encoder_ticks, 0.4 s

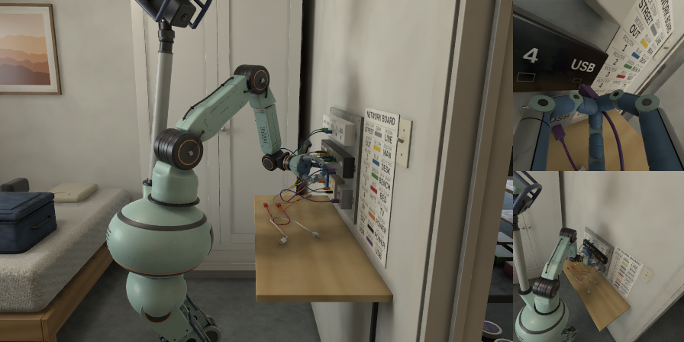R joints -27 42 113 -93 92 -108, 499 -7 1031, 49 -87 -1, -87 -49 -1, 1, tips 0 -10 131, 8 0 134, -7 0 134. Torso joints 285. Base. Camera -144 -1226 1344, 29 93 -23, 96 -30 1
1735,2530,3331,995,3095,820,1,0,-10,131,8,0,134,-7,0,134,285,0,0,2048

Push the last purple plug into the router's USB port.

1744,2533,3303,1007,3089,797,5,0,0,123,-13,-8,116,14,-9,116,285,0,0,2048
